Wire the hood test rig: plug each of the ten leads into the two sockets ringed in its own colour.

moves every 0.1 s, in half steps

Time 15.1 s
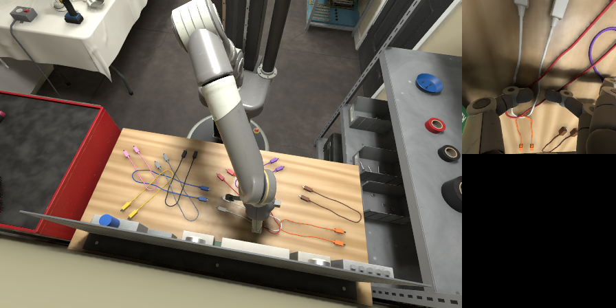C563 R529702302518598501519496598019t500477657i530621660m500520660r470621660e479583378

hold
Rt500500501
hold
Rt500504501i500503497m500495500r500503497
hold
Rt500504500m500495500
Rt500504500m500495500
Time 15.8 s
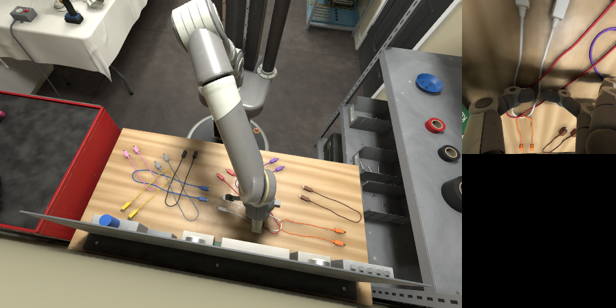C563 R528702302518598501519496598012t500480658i530621660m500516660r470621661e479583378

Rm500495500
Rt500503500m500495500
Rt500504500m500495500
Rt500504500m500495500
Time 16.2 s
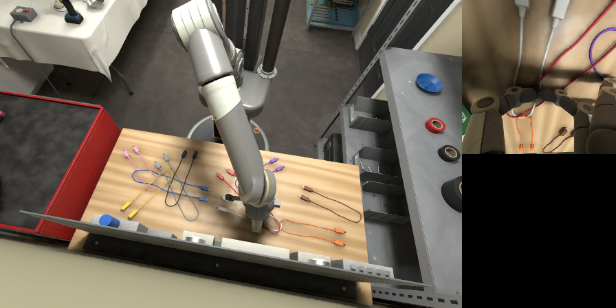C563 R528702302518598501519496598004t500483658i530621661m500511660r470620661e479583378

Rt500504500m500495500
Rt500504500m500495500
Rt500504500m500495500
Rt500504500
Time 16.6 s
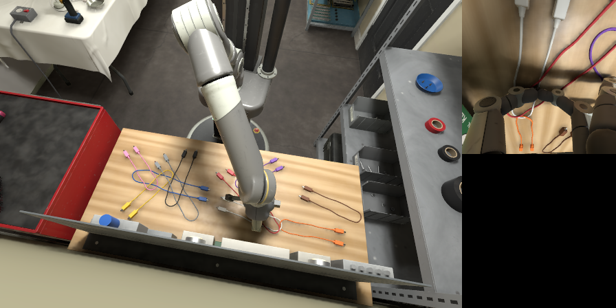C563 R528703302518598501519496598000t500486658i530621661m500506661r470620661e479583378

Rt500505500
Rt500504498m500493496
Rt500512492i500501499m500480486r500501499
R502494501t500520486i500497502m500469474r500497502
R505478503t500522483i500493505m500465469r500494505
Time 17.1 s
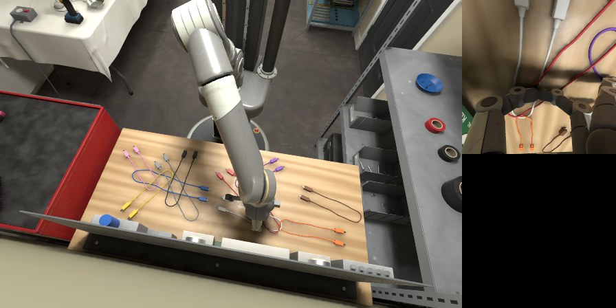C563 R529702302518598501519495598000t500488658i530619662m500505661r470618663e479583378

R517462501i500493505r500493505
R532450501t500522483i500496503r500495503
R542446502i500499501r500496503
R542446507r500493504
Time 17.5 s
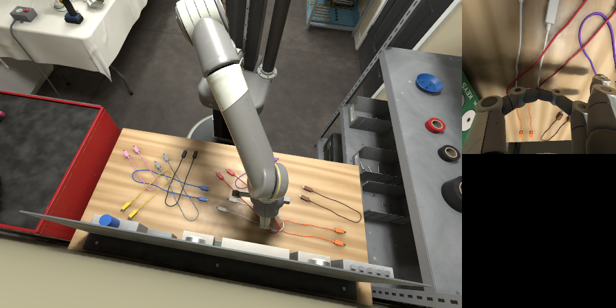C563 R535692303518598501519496598000t500488658i530607671m500505661r470610668e483580381

R524444512i500501499r500493504
R498438515r500496502
R474440518r500495502
R457448519i500497502r500495503
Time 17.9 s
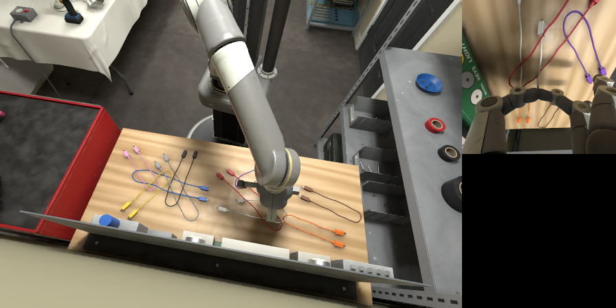C563 R535679306518598501519496598000t500488658i530608670m500505661r470604672e484575389

R447462517i500495503r500494503
R440476515r500494503
R441488513i500498501r500497501e469494522
R451498510i500499501r500497501e457502510
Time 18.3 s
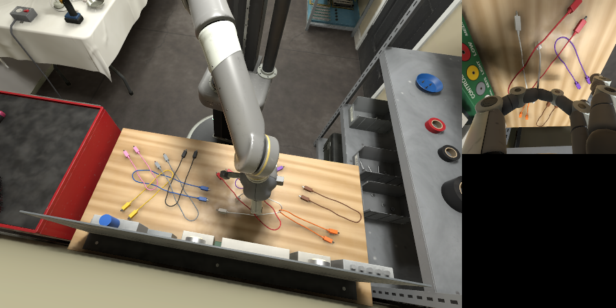C563 R523673309518598501519496598000t500488658i530603673m500505661r470597675e480572397

R464504506i500498501r500497501e464506504
R485504504i500499500e484504501
R498500501501500502500i500502498e498502499
Ri500500499
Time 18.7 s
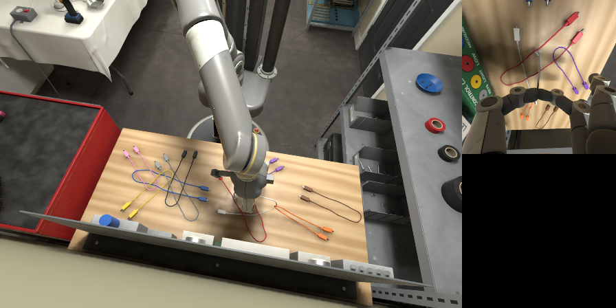C563 R518673310518598501519496598000t500488658i530602673m500505661r470594676e475572397

R500500500i500497501
Ri500494503
R494502502i500494503
R478506502i500494502e480504502
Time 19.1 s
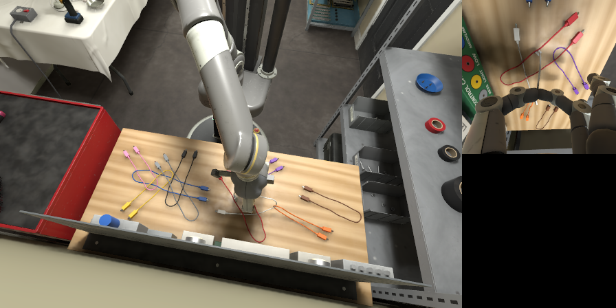C563 R518673310517598501519496598000t500488658i530599675m500505661r470594676e475572398

R459512502e461510501
R442516502i500498501e446514501
R434520502e438518503
R430524504e437524504
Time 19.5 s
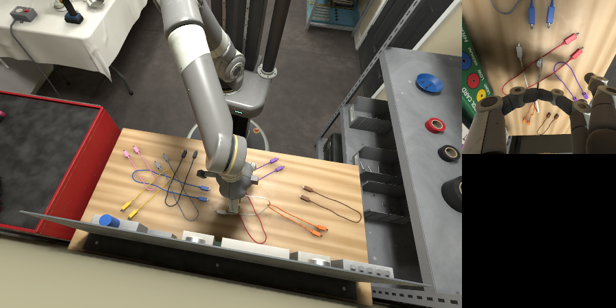C563 R506677311517598501519496598000t500488658i530595676m500505661r470594676e464575398

R432526501e437526504
R432526501e437528504
R438526501e442530502
R451522502e453526503
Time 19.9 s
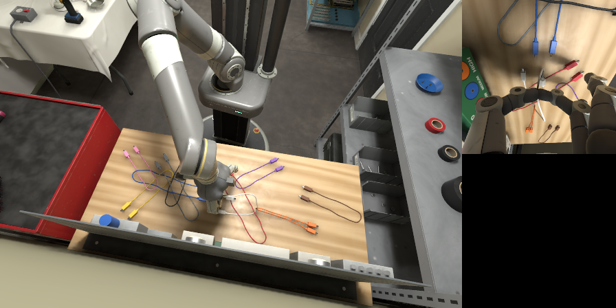C563 R492683311518598501519496598000t500488658i530595676m500505661r470594676e450582399

R467516501e470518503
R485508500
hold
hold
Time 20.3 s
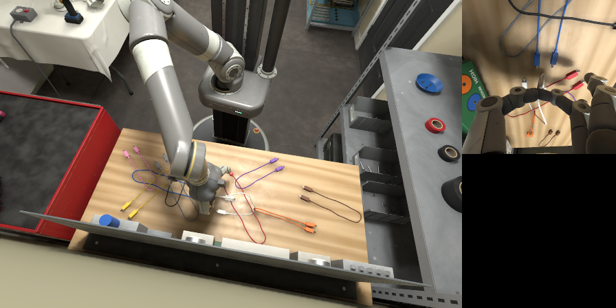C563 R487685311518598501519496598000t500488658i530595676m500505661r470594676e446584399

hold
hold
R511484501500502500500e494502502
R523468502500506500500e493502504
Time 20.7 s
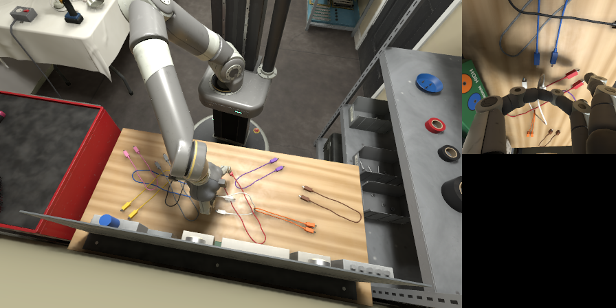C563 R488684311518598501520496598000t500488658i530595676m500505661r470594676e446584399

R534452501500508500500e508492506
R544442500500510500500
R550436500500510500500
R548436501500510500500
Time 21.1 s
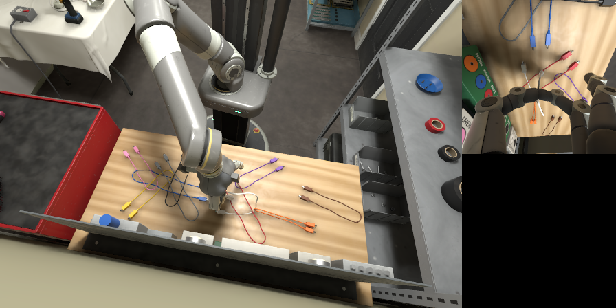C563 R497671311517598499527496596000t500488658i530595676m500505661r470594676e450581401

R546436501500512500500
R544434502502512499500
R545434504502512499500
R540436503500512500500
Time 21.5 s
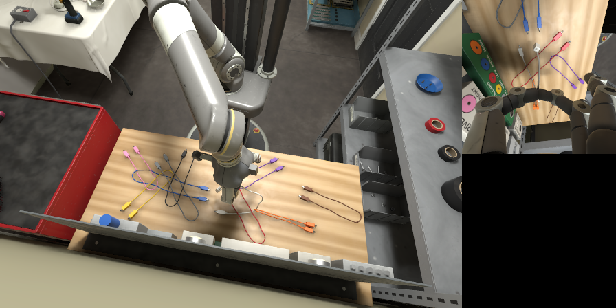C563 R507657312517598498536495593000t500488658i530595676m500505661r470594676e458575404

R528436509500516500500
R509442516499520498500
R474468524499518498500
R441500527500516500500
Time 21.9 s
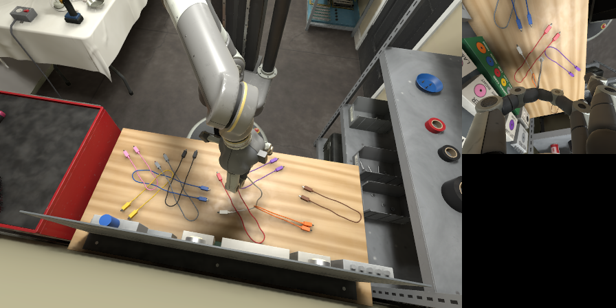C563 R509645315517598495548496588000t500488658i530595676m500505661r470594676e464570411

R428520525500514500500
R430528524502512499500
R433532526502510499500
R432536524500510500500
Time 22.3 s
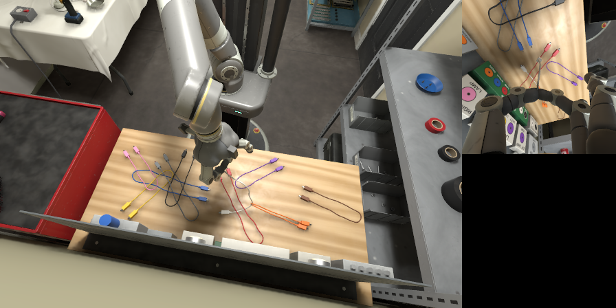C563 R493651321517598494556496583000t500488658i530595676m500505661r470594676e461569421

R434540525500512500500
R438542524501512502500
R438542522501512502500
R440542522500512500500
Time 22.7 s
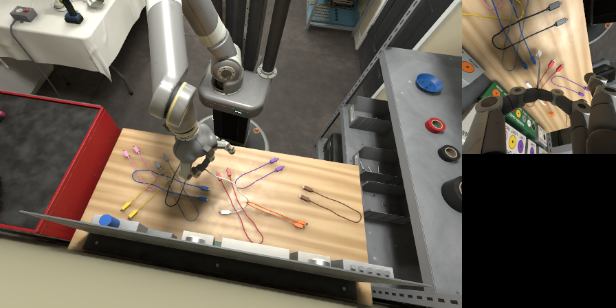C563 R479660326516598492563496577000t500488658i530595676m500505661r470594676e458569427

R451536518500510500500
R465528514501508502500
R483514507
R494504502500502500500
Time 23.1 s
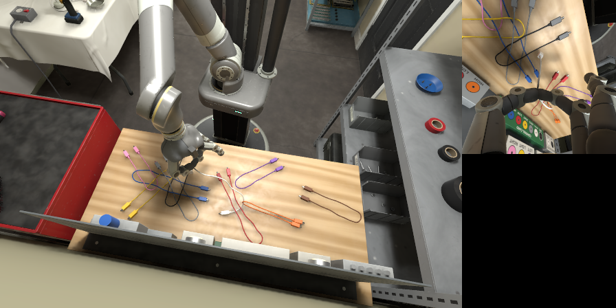C563 R471666329515598491568496573000t500488658i530595676m500505661r470594676e456570429

hold
hold
hold
hold
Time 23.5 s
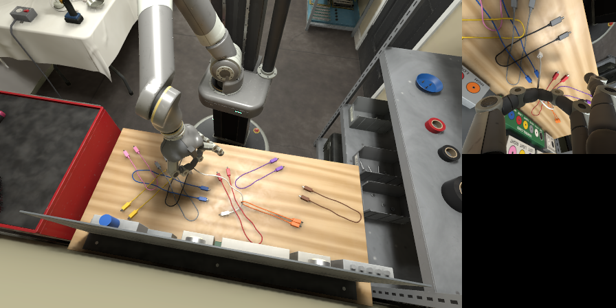C563 R471667329516598491568496573000t500488658i530595676m500505661r470594676e456570430

hold
hold
hold
hold
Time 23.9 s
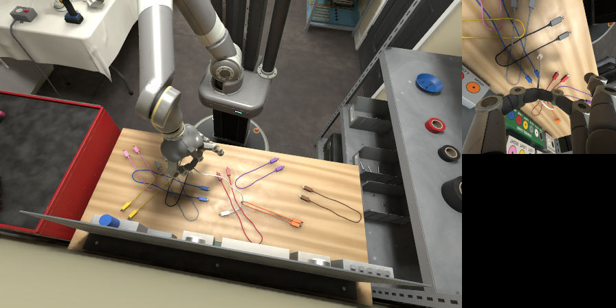C563 R471667329516598491568496573000t500488658i530595676m500505661r470594676e456570430

hold
R514486498500502500500
R530472497500506500500
R544458495500510500500
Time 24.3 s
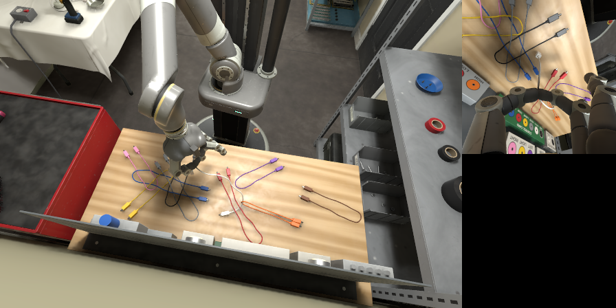C563 R474664328515598491570496572000t500488658i530595676m500505661r470594676e458569430

R552448493500512500500
R554444493500512500500
R555442495500514500500
R554442493502514499500
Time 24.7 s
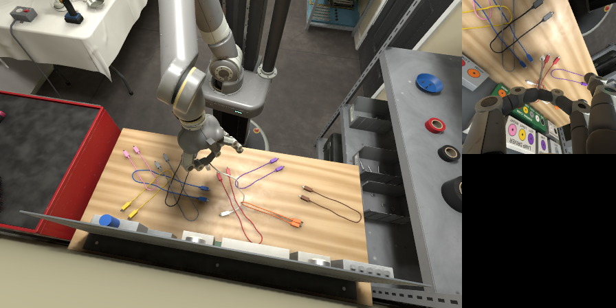C563 R486651327514598489577496564000t500488658i530595676m500505661r470594676e467566431

R554442493502514499500
R554442491500514500500e537490500
R552440491500516500500e539492499
R547438491499518498500e538492495
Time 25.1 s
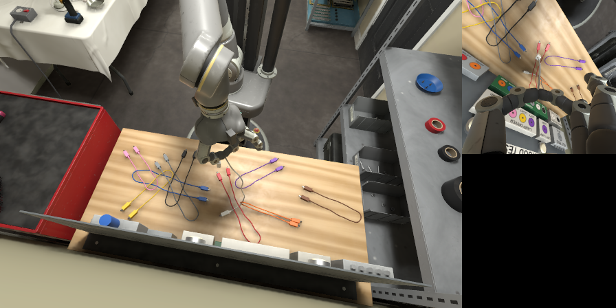C563 R497638325512598488584496555000t500488658i530595676m500505661r470594676e476564431

R542438488499520498500
R530442487500530500500
R517450487500540500500
R501470489500538500500
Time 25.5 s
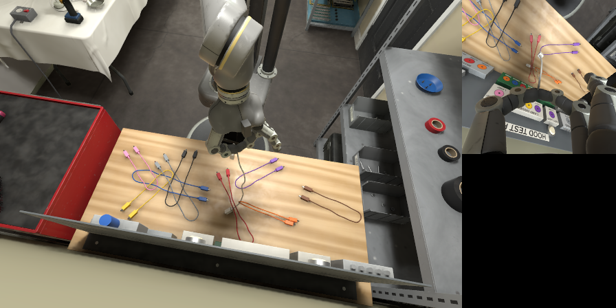C563 R504625322509598485594496534000t500488658i530595676m500505661r470594676e484562430

R490490495500528500500
R491500498500516500500
hold
hold
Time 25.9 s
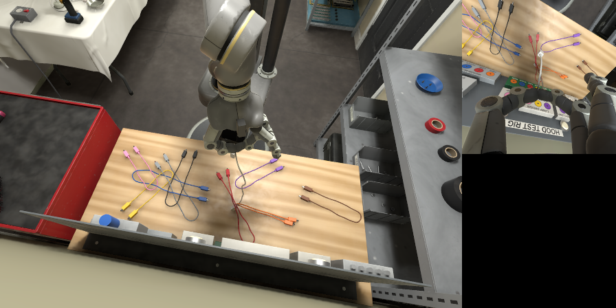C563 R503624321507598484598496520000t500488658i530595676m500505661r470594676e485562430

hold
hold
hold
hold
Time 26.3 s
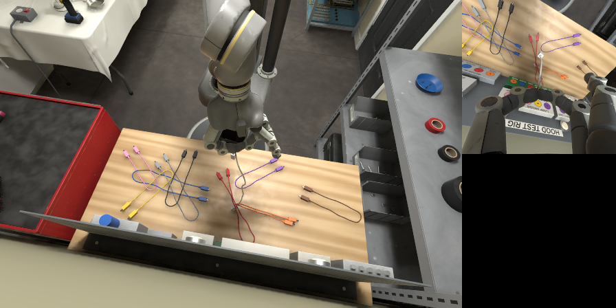C563 R503624321507598484598496521000t500488658i530595676m500505661r470594676e485562430

hold
hold
hold
R484492501500510500500
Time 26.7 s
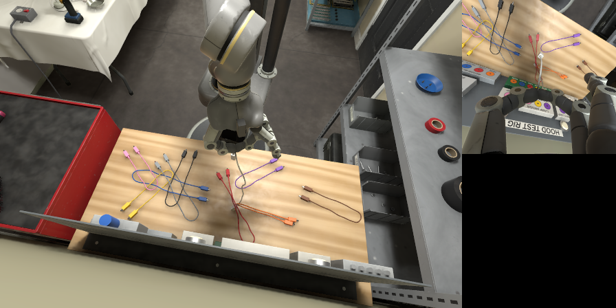C563 R503624321507598484598496521000t500488658i530595676m500505661r470594676e485562430

R465484500500522500500
R444482500499530498500e496500507
R430486502500536500500
R426494503500534500500
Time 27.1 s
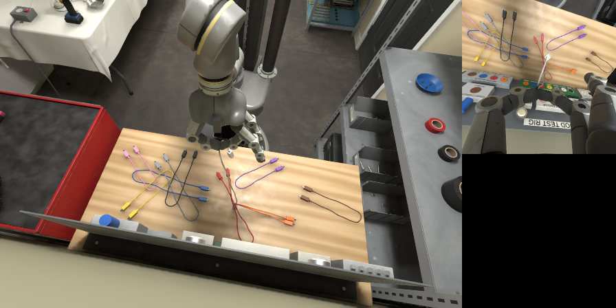C563 R492621321504598483600496499000t500488658i530595676m500505661r470594676e483562432

R426502503500530500500
R424510505501526502500e499500504
R426516505501524502500e490502503
R430524504500522500500e476504503
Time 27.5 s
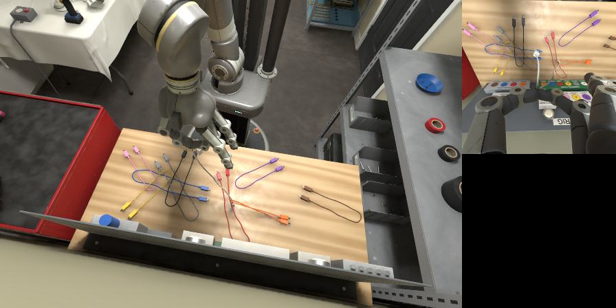C563 R475623322500598482597496478000t500488658i530595676m500505661r470594676e480563433

R430532504500520500500e482504501
R433536505501520502500e494502502
R439540505501520502500e501500498
R439546505500518500500e503498497
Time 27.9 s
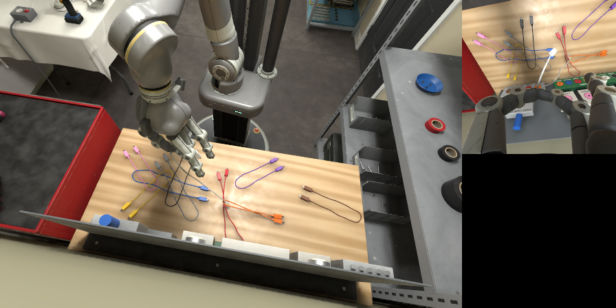C563 R460631323497598483593496463000t500488658i530595676m500505661r470594676e478563433

R441548505498520501500
R443550506499520502500
R445552505501520502500e491504490
R447554503500520500500
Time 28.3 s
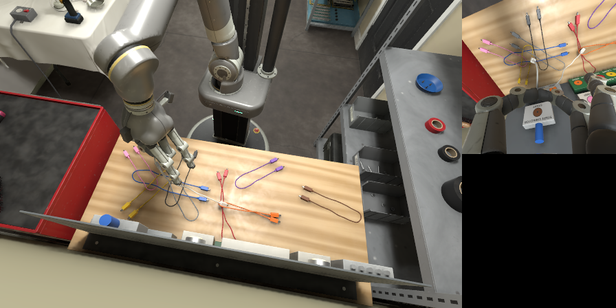C563 R447642325495598483586496449000t500488658i530595676m500505661r470594676e477563431

R451552504500518500500
R458544506498516501500
R470532504498512501500
R486516502
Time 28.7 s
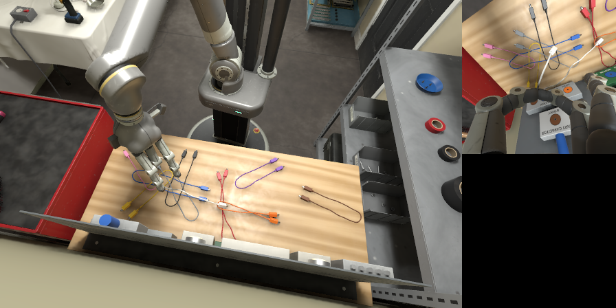C563 R438652326493598484579495439000t500488658i530595676m500505661r470594676e470565430

hold
R500500500
hold
hold
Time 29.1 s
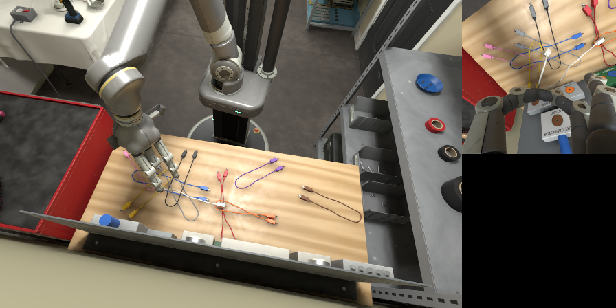C563 R437653326493598484579496439000t500488658i530595676m500505661r470594676e470565430

hold
hold
hold
hold
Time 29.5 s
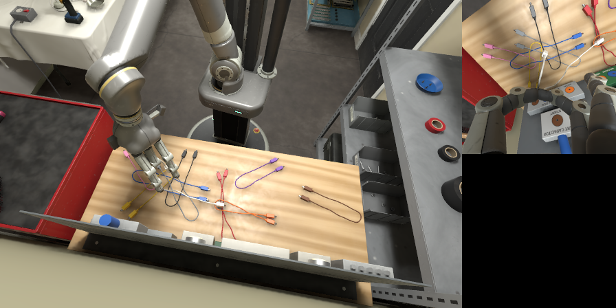C563 R437653326493598484579496439000t500488658i530595676m500505661r470594676e470565430

hold
hold
hold
hold
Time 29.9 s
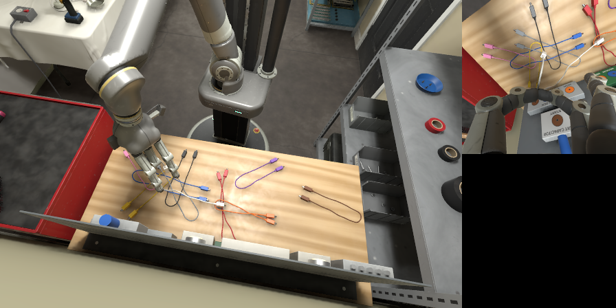C563 R437653326493598484579496439000t500488658i530595676m500505661r470594676e470565430

hold
hold
hold
R511484495505500496500
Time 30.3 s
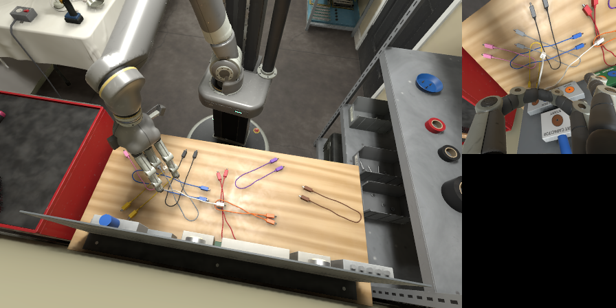C563 R437653326493598484579496439000t500488658i530595676m500505661r470594676e470565430

R524466491510500493500
R537452485516498489500
R545442483519498486500
R549440482521498486500
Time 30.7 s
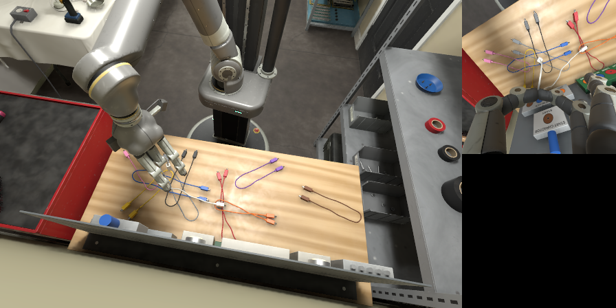C563 R445643323501600494579496439000t500488658i530595676m500505661r470594676e464568424

R553440481519498486500
R557442481517498487500
R558444483516498489500
R560446485512498490500
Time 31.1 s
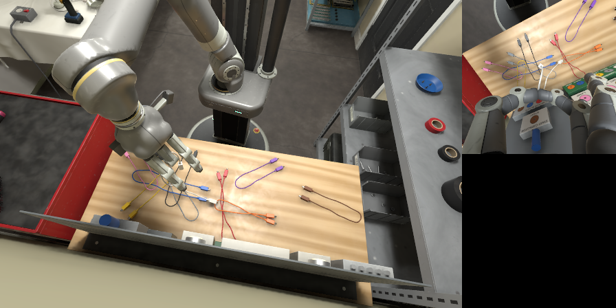C563 R457630319510599507580496440000t500488658i530595676m500505661r470594676e460572413

R565448485508500493500
R568454489505500496500
R572462492
R576468495502498499500e516500483
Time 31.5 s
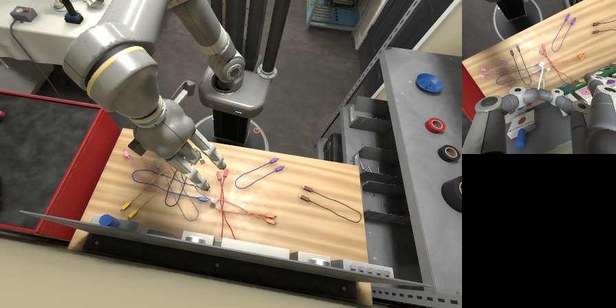C563 R473619317513599511580496440000t500488658i530595676m500505661r470594676e464572406

R578472496
R579482498
R582488501499498498500
R583494505
